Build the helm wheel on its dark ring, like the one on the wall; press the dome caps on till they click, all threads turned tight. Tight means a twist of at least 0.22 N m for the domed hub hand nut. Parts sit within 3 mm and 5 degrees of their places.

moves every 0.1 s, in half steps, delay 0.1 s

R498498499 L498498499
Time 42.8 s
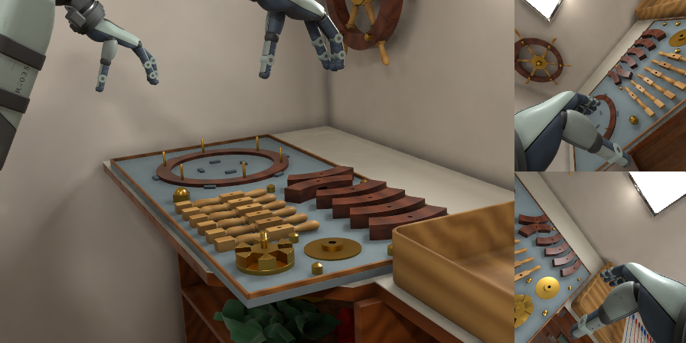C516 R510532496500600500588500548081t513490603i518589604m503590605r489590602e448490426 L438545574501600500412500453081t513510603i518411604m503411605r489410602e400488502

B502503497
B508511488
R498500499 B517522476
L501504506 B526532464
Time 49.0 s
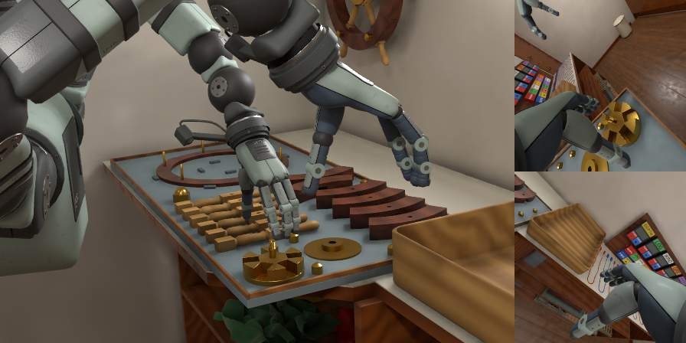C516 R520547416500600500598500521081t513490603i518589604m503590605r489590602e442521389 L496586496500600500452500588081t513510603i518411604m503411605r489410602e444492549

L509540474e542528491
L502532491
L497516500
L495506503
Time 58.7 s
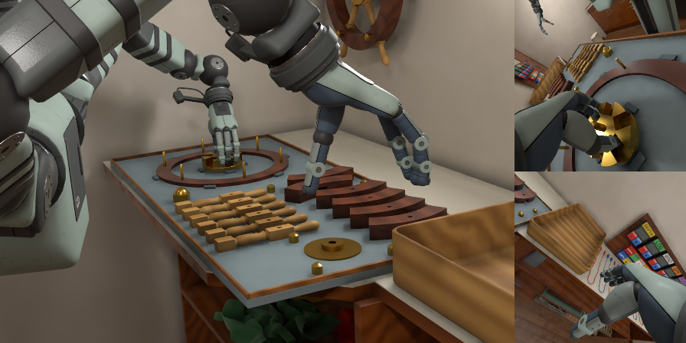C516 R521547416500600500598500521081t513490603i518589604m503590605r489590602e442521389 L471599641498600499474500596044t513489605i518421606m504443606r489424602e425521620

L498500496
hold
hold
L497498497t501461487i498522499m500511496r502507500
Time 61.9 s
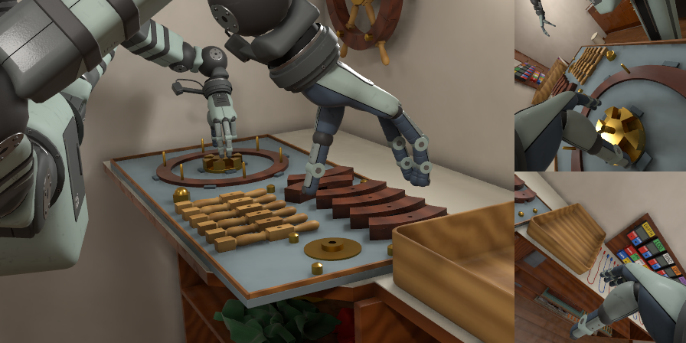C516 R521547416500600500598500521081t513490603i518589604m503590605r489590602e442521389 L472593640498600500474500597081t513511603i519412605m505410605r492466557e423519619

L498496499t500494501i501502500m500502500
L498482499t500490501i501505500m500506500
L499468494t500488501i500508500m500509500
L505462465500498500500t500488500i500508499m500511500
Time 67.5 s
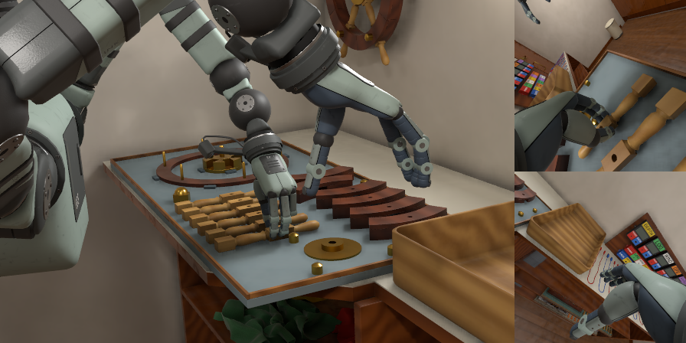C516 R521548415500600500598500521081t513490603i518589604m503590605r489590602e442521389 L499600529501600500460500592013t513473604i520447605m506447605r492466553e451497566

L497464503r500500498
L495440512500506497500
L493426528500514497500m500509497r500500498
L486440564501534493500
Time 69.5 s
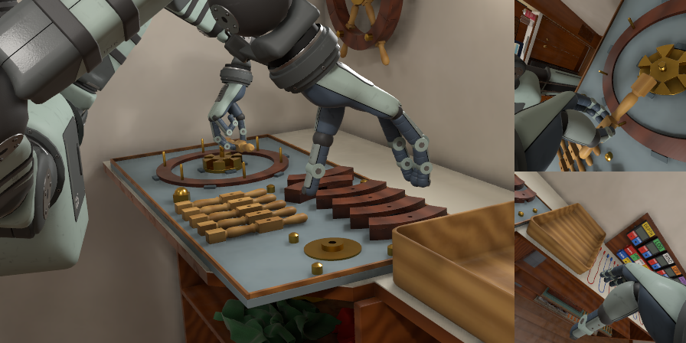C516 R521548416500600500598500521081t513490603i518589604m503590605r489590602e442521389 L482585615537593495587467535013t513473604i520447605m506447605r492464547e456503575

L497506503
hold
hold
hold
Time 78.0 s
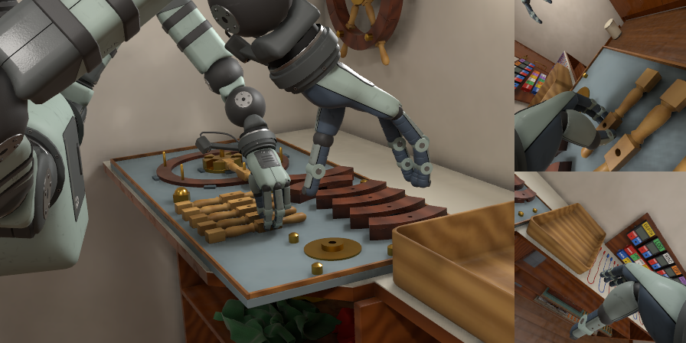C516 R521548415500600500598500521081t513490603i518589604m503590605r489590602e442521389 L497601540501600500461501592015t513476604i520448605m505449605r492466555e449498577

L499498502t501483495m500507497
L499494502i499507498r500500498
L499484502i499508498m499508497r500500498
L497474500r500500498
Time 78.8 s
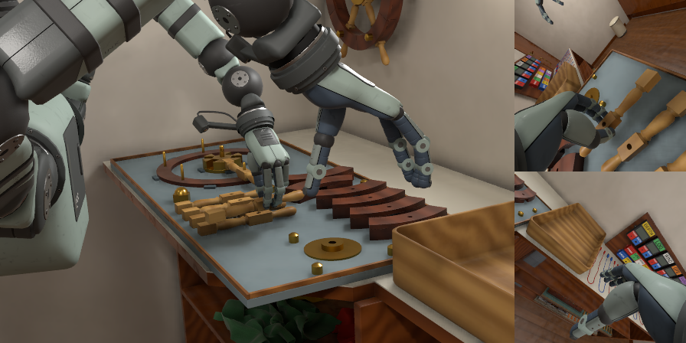C516 R521548415500600500598500521081t513490603i518589604m503590605r489590602e442521389 L496589545499600499450501587013t513474604i520448605m505449605r492466550e438492579

L490476596492442506500
L491488602494438508500r500499499
L489492600497438510500
L489494598497438510500
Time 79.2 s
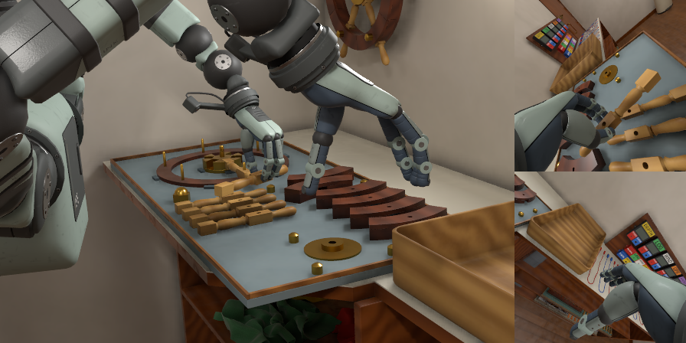C516 R521547416500600500598500521081t513490603i518589604m503590605r489590602e442521389 L494586565496600493418501557013t513474604i520448605m505449605r492466548e426490585

L485494597495438512500e474490491
L479494597497438513500r500499499e492482460
L473492598500438513500e504480446
L467492595500438513500e506484453
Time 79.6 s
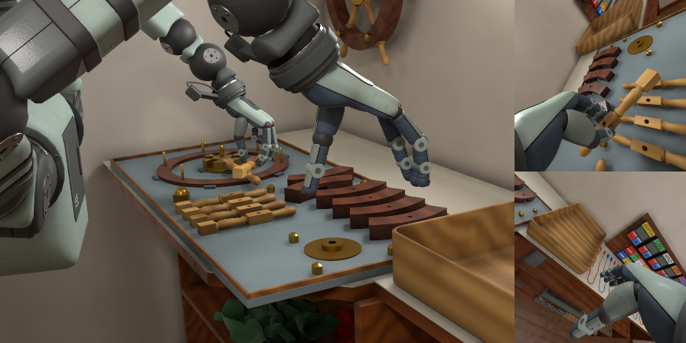C516 R521547416500600500598500521081t513490603i518589604m503590605r489590602e442521389 L490584585491599487401493516013t513474604i520448605m505449605r492465548e423487580

L459494593500440513500e508490460
L450494594500440516500e520494457
L446494593500440516500e534498453
L440494591502438517500e548504454
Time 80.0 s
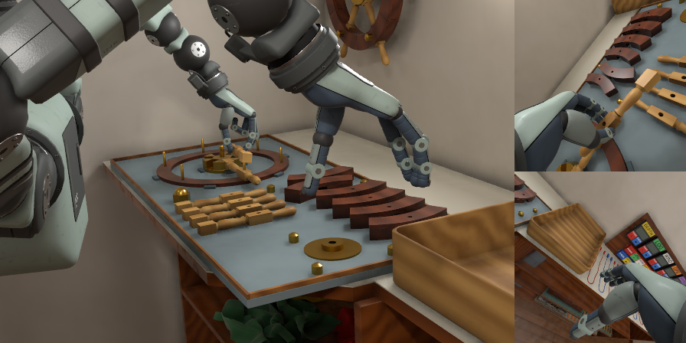C516 R521547416500600500598500521081t513490603i518589604m503590605r489590602e442521389 L480583604487597482406483472013t513474604i520448605m505449605r492465547e426485571

L433494590502438520500e555512462
L424494591502440520500e560518475
L420496590502440520500e560524488
L417494590505440519500e545522506
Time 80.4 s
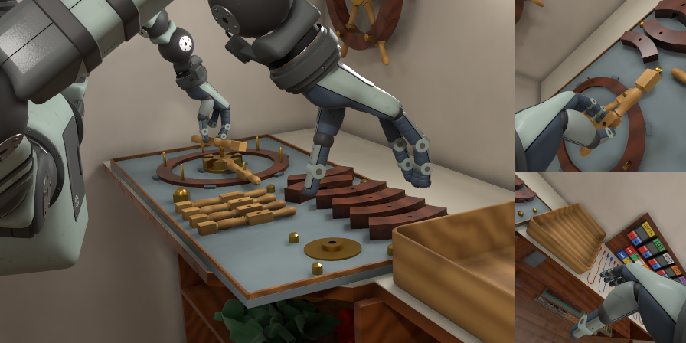C516 R521548415500600500598500521081t513490603i518589604m503590605r489590602e442521389 L465582623483596476430471435013t513474604i520448605m505449605r492465547e437489566

L416494589505442522500e526518522
L413494589505442522500e519516534
L418504583506446521500e522520542
L428516573505452519500e526526547
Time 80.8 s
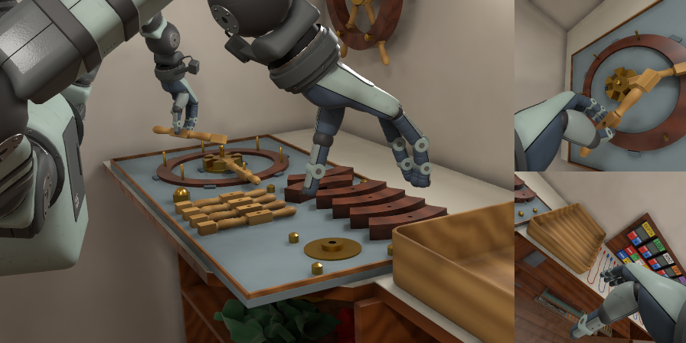C516 R521547416500600500598500521081t513490603i518589604m503590605r489590602e442521389 L448581640480594471468466412013t513474604i520448605m505449605r492465547e442492572

L449528551503466515500
L473532527502482507500
L489524509
L497512500
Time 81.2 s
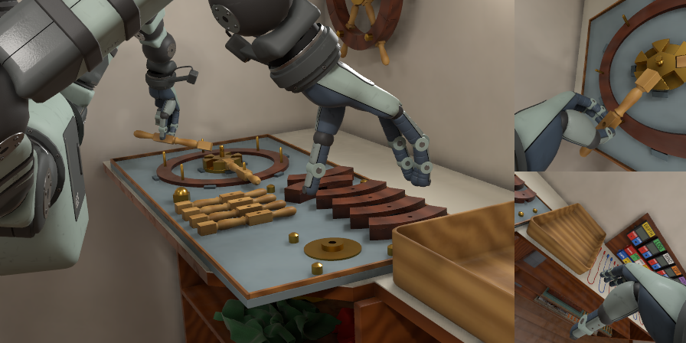C516 R521548416500600500598500521081t513490603i518589604m503590605r489590602e442521389 L441587648478593469485465407013t513474604i520448605m505449605r492465547e445496579

L498502499
hold
hold
L498502499
L498506499497500497500
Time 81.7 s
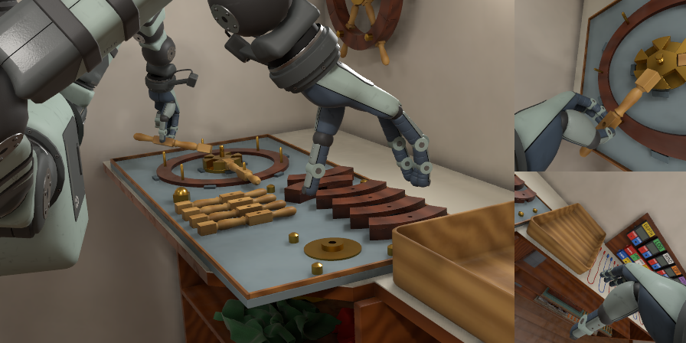C516 R521547416500600500598500521081t513490603i518589604m503590605r489590602e442521389 L441588647478593469485466407013t513474604i520448605m505449605r492465547e445496579

L497510500497502495500
L497512500497500495500
L497512500
L497510500498496499500
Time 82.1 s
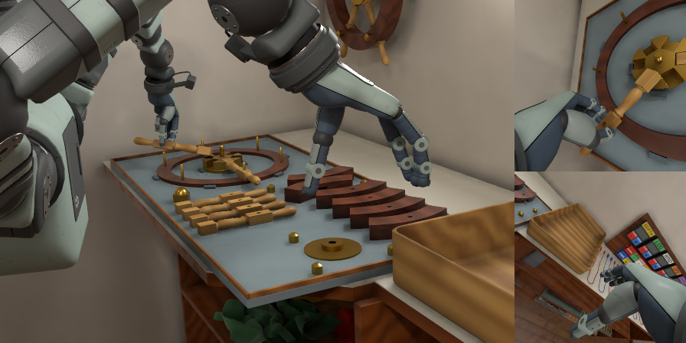C516 R521547416500600500598500521081t513490603i518589604m503590605r489590602e442521389 L441590647481593467484464408013t513474604i520448605m505449605r492465547e444497581

L497510500500492500500
L497506500501486498500
L497504497508484499500
L495500496520486498500
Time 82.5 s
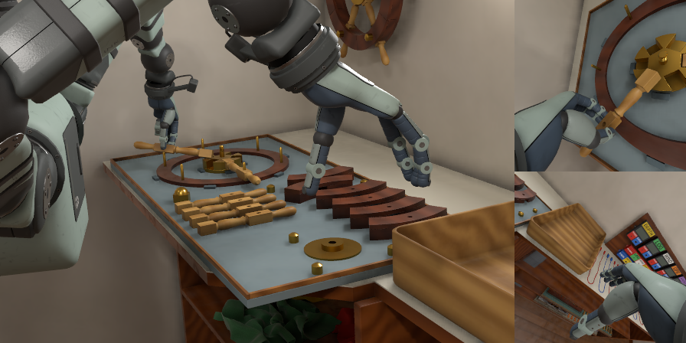C516 R521547416500600500598500521081t513490603i518589604m503590605r489590602e442521389 L440592647484593468492466406013t513474604i520448605m505449605r492465547e445497581

L495502493528494495500
L495504491532500490500
L494508492527504489500
L494510495520504488500
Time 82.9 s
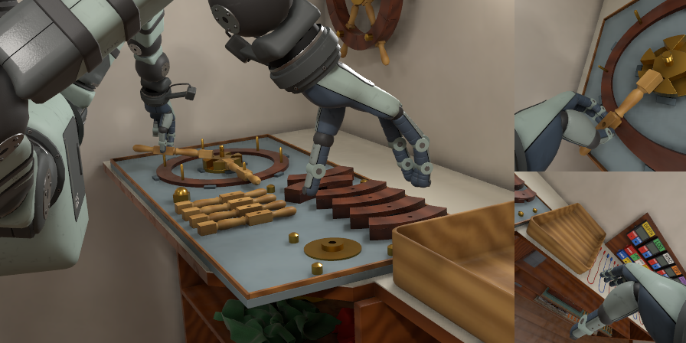C516 R521548415500600500598500521081t513490603i518589604m503590605r489590602e442521389 L440593646490599487492486401013t512474604i520449605m505448605r492465547e448496575

L496512499515504489500
L496512499511504491500
L496512499506504492500
L496512499506504492500
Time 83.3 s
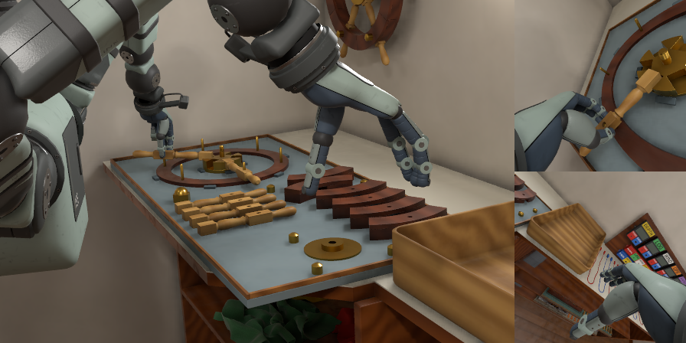C516 R521547416500600500598500521081t513490603i518589604m503590605r489590602e442521389 L440595646496600496488495401013t512474604i520449605m505449605r492465547e447496576

L496510499505504491500
L497510500
L497512500501502496500
L497512500
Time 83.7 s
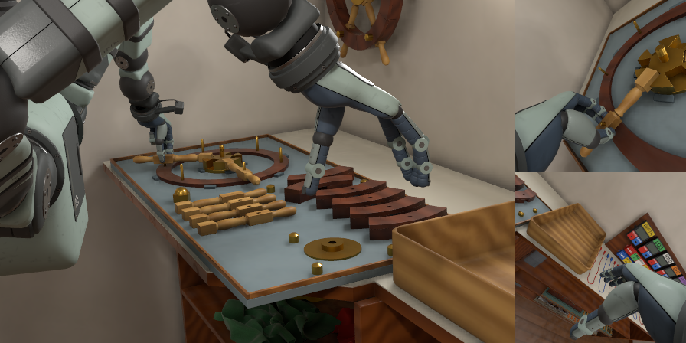C516 R521547416500600500598500521081t513490603i518589604m503590605r489590602e442521389 L440598646501600498486499401013t513474604i520449605m505449605r492465547e445496579

L498510499498500496500
L498508499
hold
hold
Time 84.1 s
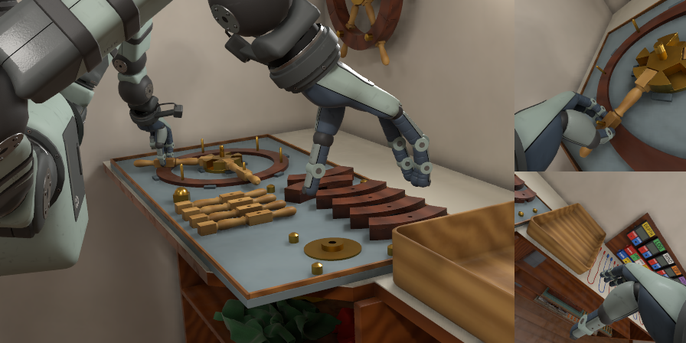C516 R521548416500600500598500521081t513490603i518589604m503590605r489590602e442521389 L440599646503600498486498401013t513474604i520448605m505449605r492465547e445497581

hold
hold
L499502502500502500500e485492506
Le463482513
L496500502e449478517
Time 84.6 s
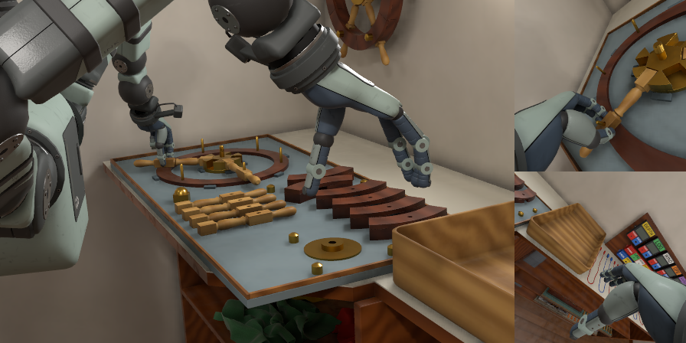C516 R521548415500600500598500521081t513490603i518589604m503590605r489590602e442521389 L440599646502600498486498401013t513474604i520449605m505449605r492465547e441495582

Le445480519
L499502502t501491498i499505499m500504499e459488515
Lt500499500i500501500m500501500e488498505
Lt500501500i500499500m500499500
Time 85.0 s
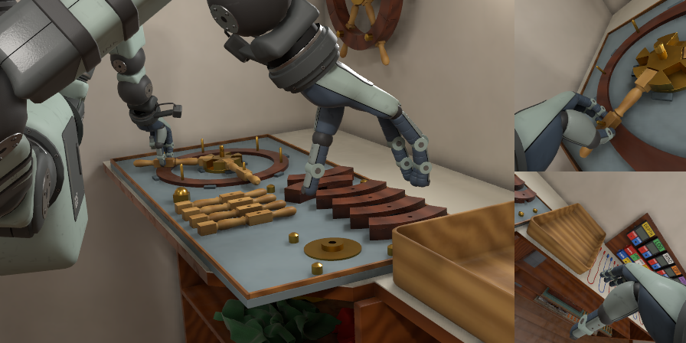C516 R520547416500600500598500521081t513490603i518589604m503590605r489590602e442521389 L440599646503600498485498401014t513475604i520448606m505449605r492465547e433492585

hold
L497500500t500500499i500499500m500499500
Lt500501500i500498500m500499500
L497490500t500504500i500495500m500495500
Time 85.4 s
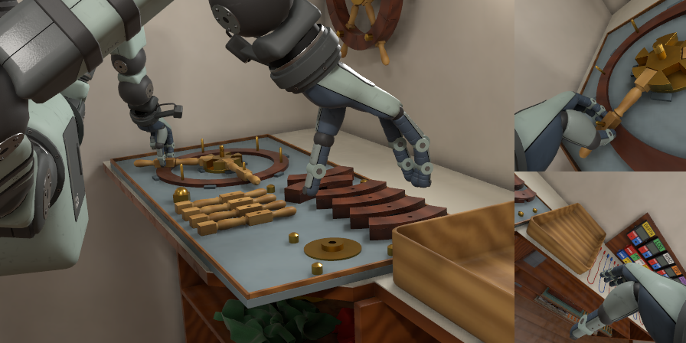C516 R521548416500600500598500521081t513490603i518589604m503590605r489590602e442521389 L440599646502600498485498401017t513477604i520447606m505447606r492465547e433492584

L497478500t500506500i500494500m500493500r500501504
L501460496500496500500t500504500r500502505
L508438484500488500500t500501500m500497500r500501506
L522436461500474500500r500500505
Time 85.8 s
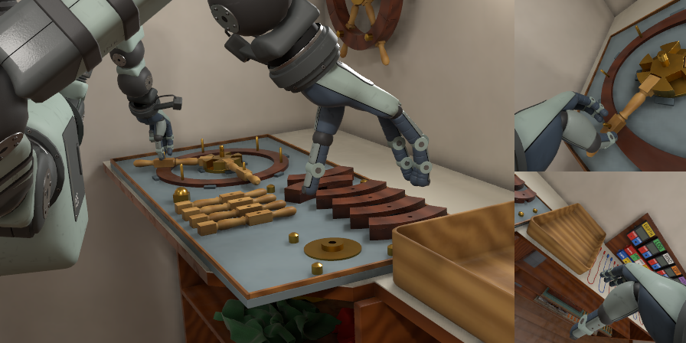C516 R521547416500600500598500521081t513490603i518589604m503590605r489590602e442521389 L440592645502600498489498401028t512481604i520441606m505441606r492466552e433489576

L539462431499454502500r500500503
L552490410500440503500r500500502
L559504401500436503500
L558508400500442503500e530526405
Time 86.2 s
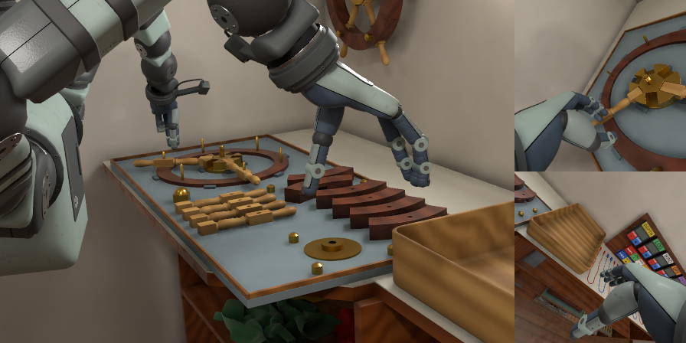C516 R521548415500600500598500521081t513490603i518589604m503590605r489590602e442521389 L451587628501600498527498404028t512481604i520441606m505441605r492466555e445493550

L556510398499450502500e495506444
L557508397500464500500e475490477
L560508394500480500500e473484498
L563508394500496500500e478484513
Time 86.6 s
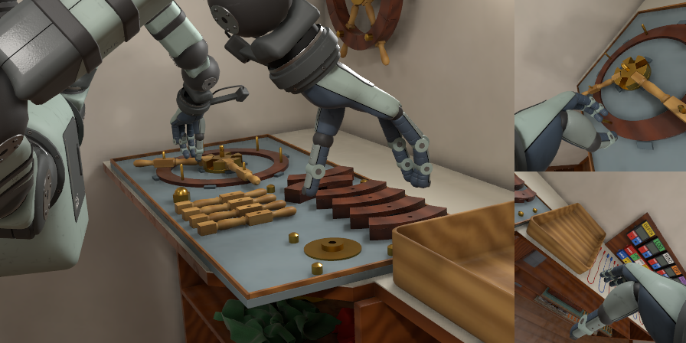C516 R521547416500600500598500521081t513490603i518589604m503590605r489590602e442521389 L463589606500600499551499414028t512481604i520441606m505441605r492466555e442492543

L564508392500510500500e489488519
L560512397499518502500e502496523
L554516407497520500500e518506523
L541524430498516499500e527514517
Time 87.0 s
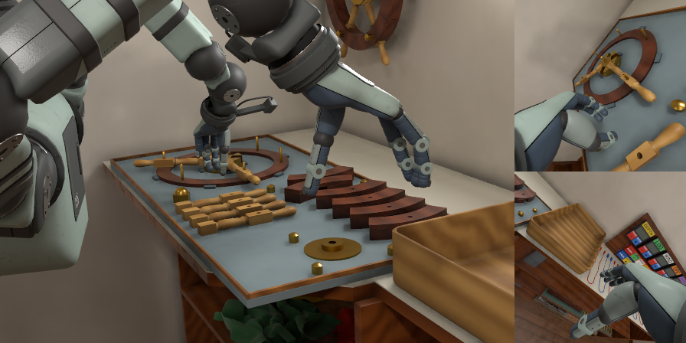C516 R521548415500600500598500521081t513490603i518589604m503590605r489590602e442521389 L476591585499600500543500410028t512481604i520441606m505441605r492466555e442491547

L522528458e529516509
L508526484500504500500
hold
L499504502
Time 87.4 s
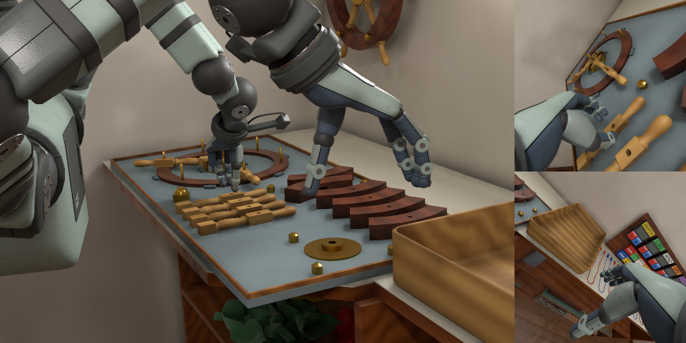C516 R521548415500600500598500521081t513490603i518589604m503590605r489590602e442521389 L480596579499600500539500408028t512481604i520441606m505441605r492466555e446493547

hold
hold
hold
L497506503497500500500
L497512503
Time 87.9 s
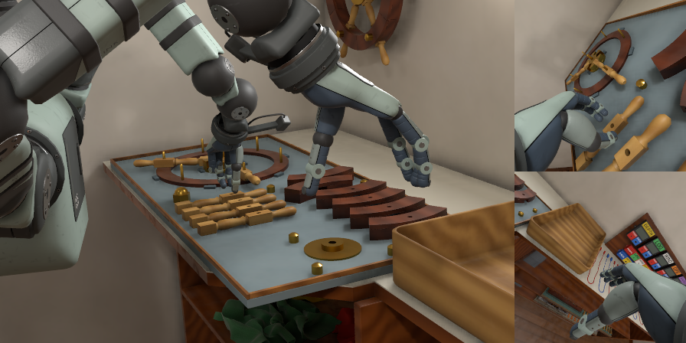C516 R521548415500600500598500521081t513490603i518589604m503590605r489590602e442521389 L480596579500600500539500408028t512481604i520441606m505441605r492466555e447494548

L497518503
L497520500
L497518500
L499514502
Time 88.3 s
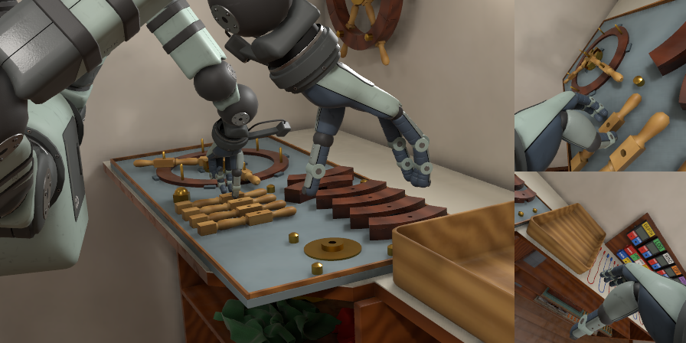C516 R521548415500600500598500521081t513490603i518589604m503590605r489590602e442521389 L480599579499600499539499408028t512481604i520441606m505441605r492466555e449495549

L499508502
hold
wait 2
Lt500497500i500504500m500504500
Lt500495500i500506500m500505500
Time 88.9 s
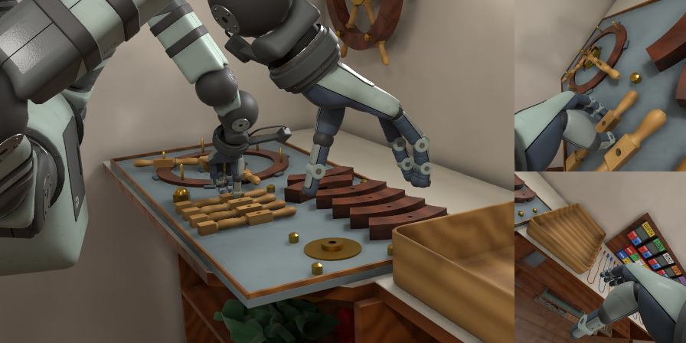C516 R521548415500600500598500521081t513490603i518589604m503590605r489590602e442521389 L480601579499600499539499408027t512481604i520441606m505441605r492466555e450496549

Li500506500m500505500
Lt500496500i500506500m500506500
Lt500496500i500506500m500506500
Lt500499500i500506499m500506499
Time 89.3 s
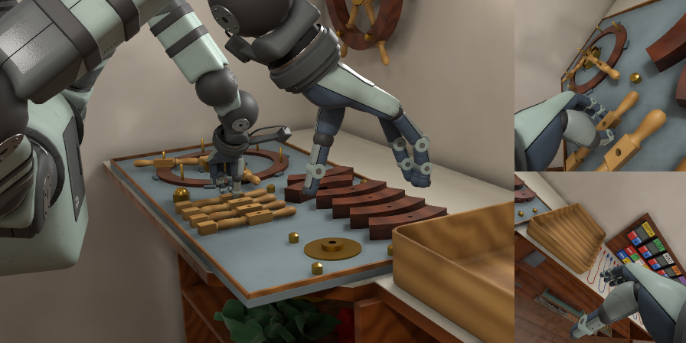C516 R521548415500600500598500521081t513490603i518589604m503590605r489590602e442521389 L480601579499600499539499408016t513476604i520447606m505447606r492466555e450496549

Lt500497499i500503499m500502499
Lt501489497i499504498m500503498r500500498
Lt502482494i498506497m500505497
Lt502482494i498507497m500507497r500500497
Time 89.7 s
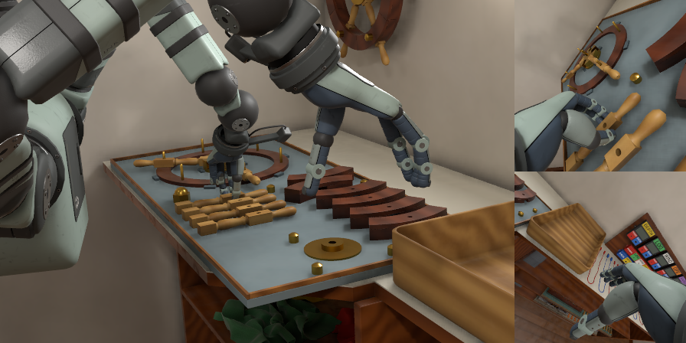C516 R521548415500600500598500521081t513490603i518589604m503590605r489590602e442521389 L480601579499600499539499408014t513476604i520449605m505449605r492466555e450496549

Li498509497m500508496
L497494500r500500498
L499486502r500500498
L497474503m499508497r500500498
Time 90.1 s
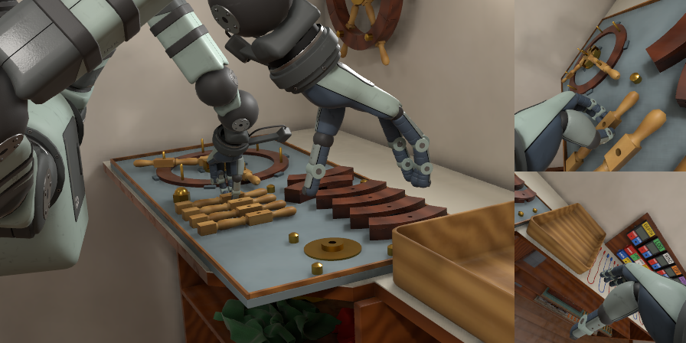C516 R521548415500600500598500521081t513490603i518589604m503590605r489590602e442521389 L480600579499600499539499408013t513475604i519449605m506449605r492466552e449495549

L501458511498500499500
L507440529494504498500i499509497r500500498
L519438558491512495500
L531450588487518494500
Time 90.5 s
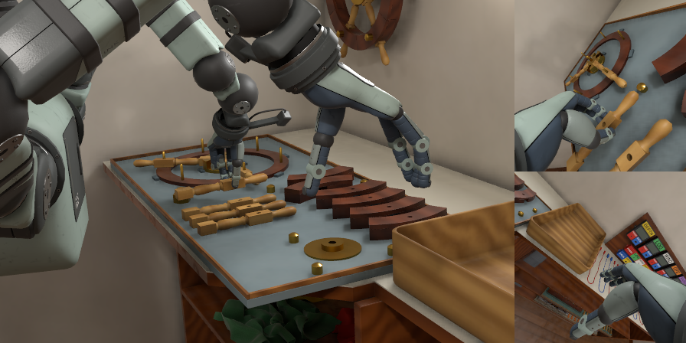C516 R521548415500600500598500521081t513490603i518589604m503590605r489590602e442521389 L481590583501600496537496407013t513475604i520449605m505449605r492466550e442490551

L540468609484522492500r500499498
L543480617482524490500
L542486618483524489500
L540484617483524489500
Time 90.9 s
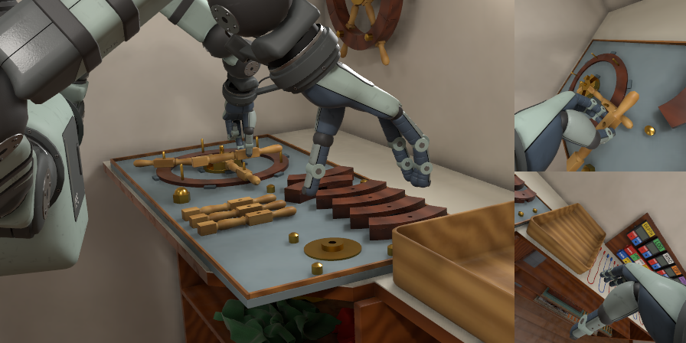C516 R521548416500600500598500521081t513490603i518589604m503590605r489590602e442521389 L490584605505599484521483404013t513475604i520449605m505449605r492465548e440490567

L540484614485524487500r500499499
L542486616483524486500
L540498609486522486500
L534514596487520487500
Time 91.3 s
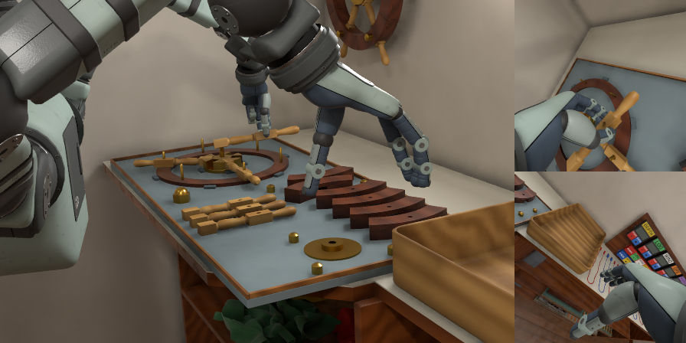C516 R521548415500600500598500521081t513490603i518589604m503590605r489590602e442521389 L499581628510595471503470405013t513474604i520449605m505449605r492464547e441496585

L523526569491514489500
L512530536
L504522511500502497500
L498510499
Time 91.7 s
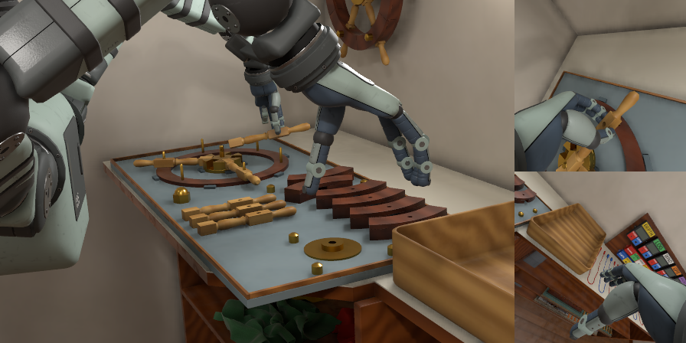C516 R521547416500600500598500521081t513490603i518589604m503590605r489590602e442521389 L504587641513593465493465407013t513474604i520449605m505449605r492464547e443502594

hold
hold
hold
L500502500
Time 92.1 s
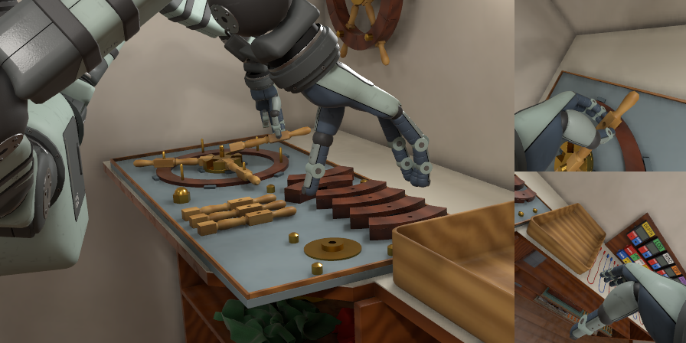C516 R521547416500600500598500521081t513490603i518589604m503590605r489590602e442521389 L504588640513593465493465406013t513474604i520449605m505449605r492464547e443502594

L500506500499500502500
L497510500499498504500
L497512500
L500510500500502500500
